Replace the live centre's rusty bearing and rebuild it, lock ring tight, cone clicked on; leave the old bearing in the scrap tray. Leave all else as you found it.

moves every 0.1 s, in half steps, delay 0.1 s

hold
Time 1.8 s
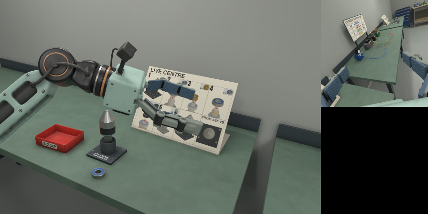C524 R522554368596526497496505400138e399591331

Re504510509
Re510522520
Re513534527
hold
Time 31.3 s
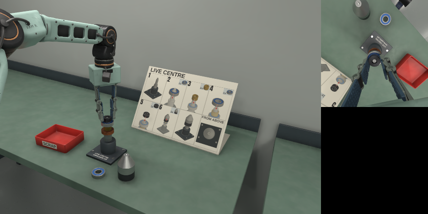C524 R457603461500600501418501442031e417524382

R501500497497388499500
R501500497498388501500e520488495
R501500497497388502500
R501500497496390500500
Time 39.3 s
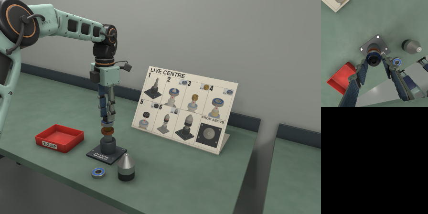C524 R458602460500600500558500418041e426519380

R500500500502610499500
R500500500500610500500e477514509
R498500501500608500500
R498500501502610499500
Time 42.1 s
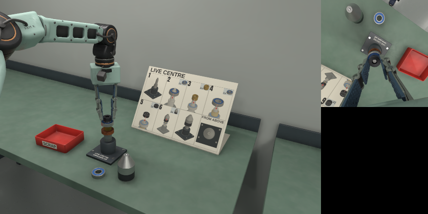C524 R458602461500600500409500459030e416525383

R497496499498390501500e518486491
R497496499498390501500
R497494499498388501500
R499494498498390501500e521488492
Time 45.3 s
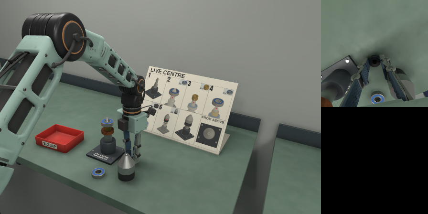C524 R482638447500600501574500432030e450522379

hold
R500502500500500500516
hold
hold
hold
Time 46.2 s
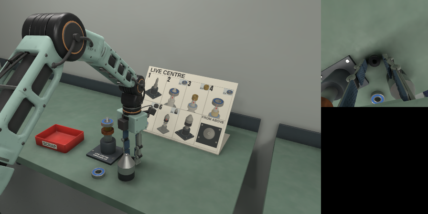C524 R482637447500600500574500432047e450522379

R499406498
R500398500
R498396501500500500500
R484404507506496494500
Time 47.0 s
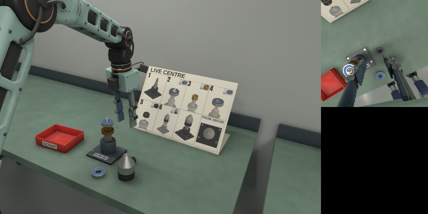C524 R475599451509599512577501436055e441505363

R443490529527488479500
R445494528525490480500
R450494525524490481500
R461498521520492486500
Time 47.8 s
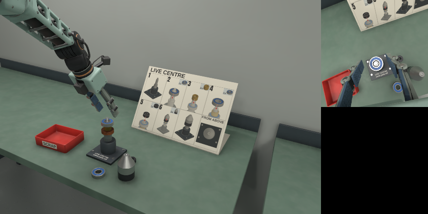C524 R457597460526587542585500447065e427498352

hold
R500518500
R500532500
R500538500
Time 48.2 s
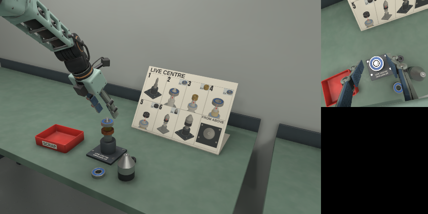C524 R457599460526587542585500447065e427498353

R500532500502502499500
R499524498
R500518500500500500469
R502512499
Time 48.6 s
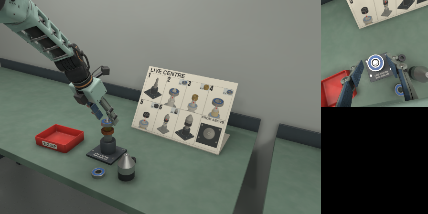C524 R457606460527587542584500446065e426500356

hold
hold
hold
hold
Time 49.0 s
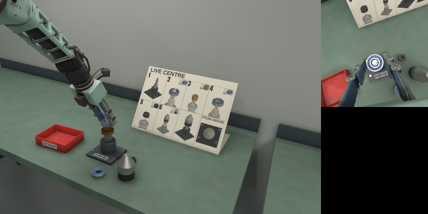C524 R457607460527587542584500446046e426500357

hold
R500476500
R497452499
R486438488500498500500
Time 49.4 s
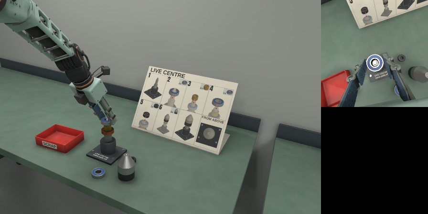C524 R457604460527587542584500446046e426500356

R473448474500494500500
R455492459500492500500
R444546449500490500500
R438572446500488500500
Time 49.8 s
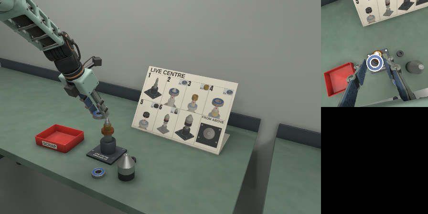C524 R449598453525587543587500450046e426496347

R441576447498490501500e470500492
R452584454498492501500
R463596466498494501500
R480600482500496500500
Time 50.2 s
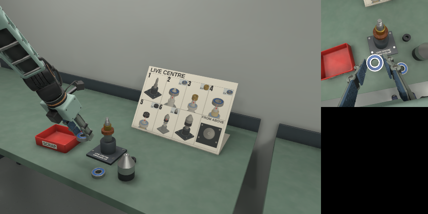C524 R438616443522587545590500456046e420496346

R491592493
R499572498
R502552499
R500534500
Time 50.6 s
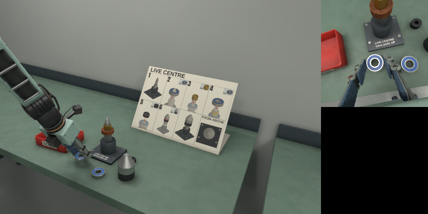C524 R436634441521587545590500457046e410503357

R499522498
R500510500
hold
hold
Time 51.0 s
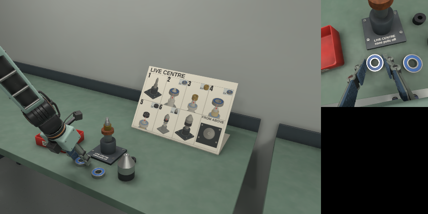C524 R436638441521587545590500457046e406507361

R502502499500500500515
hold
hold
hold
hold
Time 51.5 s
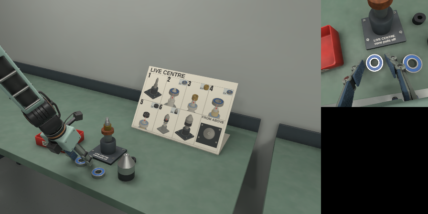C524 R436639441521587545590500457061e406507361

hold
R501484502
R504458502
R514432508500504500486
R528414516500508500500
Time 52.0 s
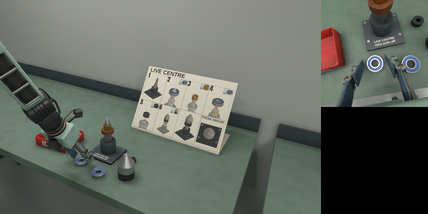C524 R437635441521587545590500457061e409504358

R539406523502510499500
R545404525502512499500e538476461
R548420534502512499500
R551446547502510499500
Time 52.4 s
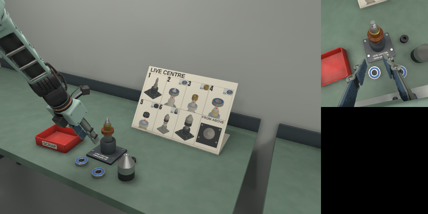C524 R444615445525586544587500451047e420497349

R550480552502508499500
R538508547
R524520537
R515518526
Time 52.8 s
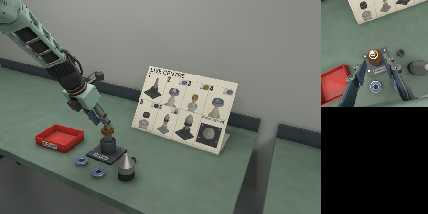C524 R454609455528586543584500446047e424499354

R509512515500500500469
R507506508
hold
hold
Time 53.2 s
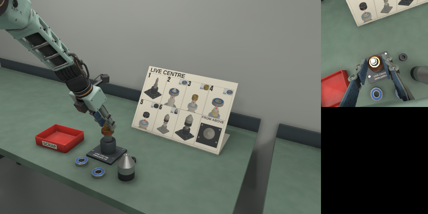C524 R457612459528586543584500446035e425502358

hold
hold
hold
hold
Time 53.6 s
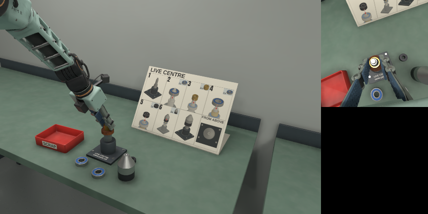C524 R457612460528586543584500446028e425502358

R500478500
R500456500
R499440498
R504440500
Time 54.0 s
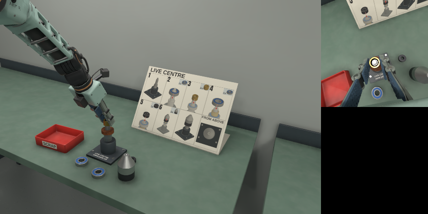C524 R457605459528586543584500446028e426500356

R533456497500506500500
R564482494500512500500
R587514495500516500500
R592538494502516499500
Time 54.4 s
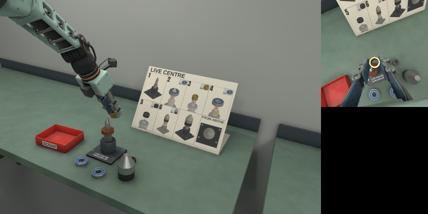C524 R466598459530586541581500441028e429498353

R586558493502516499500
R575570493502514499500e510528548
R554586496499510498500
R528598497499506498500
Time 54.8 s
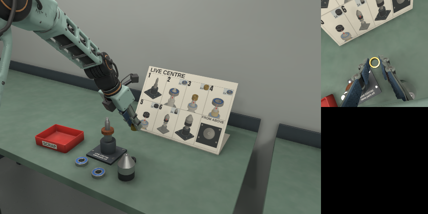C524 R484612457535586538574500432028e433503361

R513596499
R502586499
R497568499
R497548499
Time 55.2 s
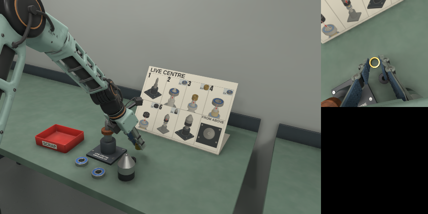C524 R486632457536586537572500431028e433511372

R499532498
R500522500
R500510500
hold
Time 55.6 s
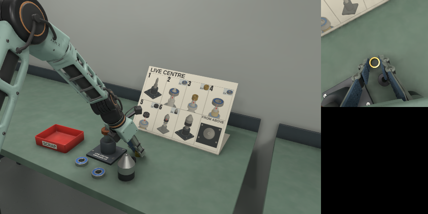C524 R486638457536586537572500431028e433516377

hold
R500502500500500500515
hold
R500500500
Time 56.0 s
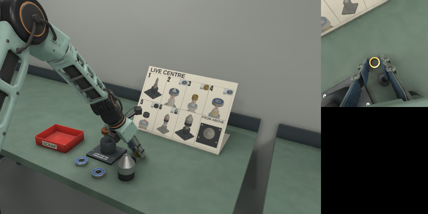C524 R486638457536586537573500431035e433516377

hold
R500484500
R500458500
R500430500
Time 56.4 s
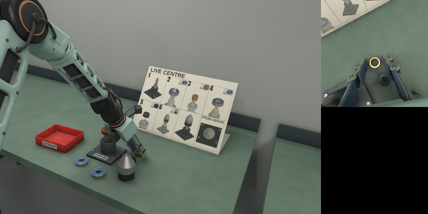C524 R486636457536586537573500431043e433515376

R500410500e505458450
R493400497e501456443
R481400488500498500500e495454438
R461416474500496500522e484456435
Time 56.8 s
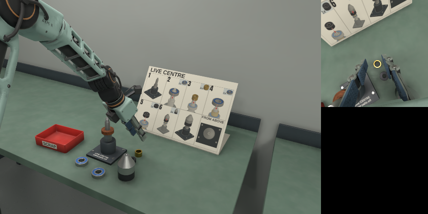C524 R485616457536585538573500431043e434507366

R439444460500494500500e475460434
R420468452500490500500e470466434
R412486450500490500500
R409496468500488500500
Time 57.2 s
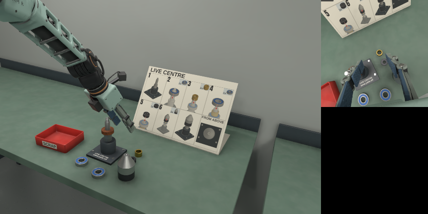C524 R471605448533585541577500436065e429497351

R404498499498484501500
R422512530497484499500
R460534554500488500500
R493546558
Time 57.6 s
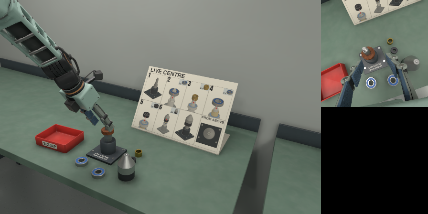C524 R453606449530585544583499445065e424496346

R514542543500498500500
R517530529500498500500
R515520521
R511512514501500502469
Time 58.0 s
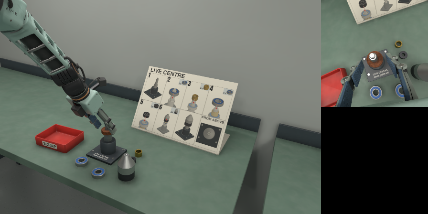C524 R456614458529585544584499446065e424501358

R504506507
R502500503
hold
hold
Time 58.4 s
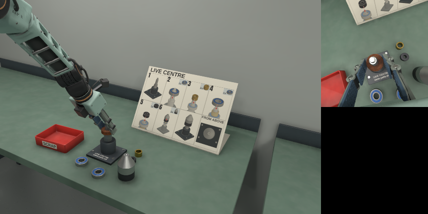C524 R457615459528585544584500446046e425503360

hold
hold
R500478500
R500456500
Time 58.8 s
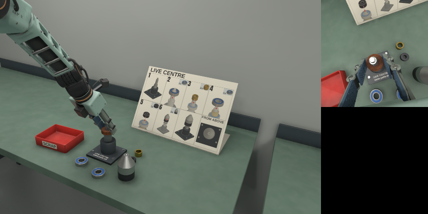C524 R457615459528585544584500446046e425503360

R500444500
R498440501
R497428502
R488420503500498500500
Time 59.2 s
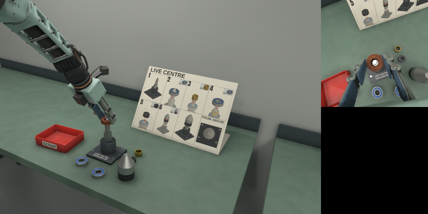C524 R457603460528585544584500446046e427499354

R459458513499490498500e488494488
R426508528500484500500
R409542535502482499500
R410552533500480500500
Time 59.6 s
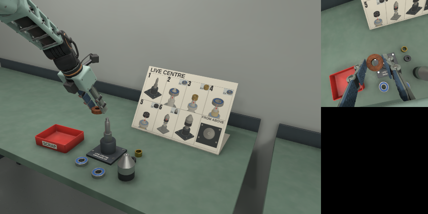C524 R445597464524585546588500453046e425498352

R410554533500480500500
R410554533500480500500
R410552533501480502500
R412552532501480502500
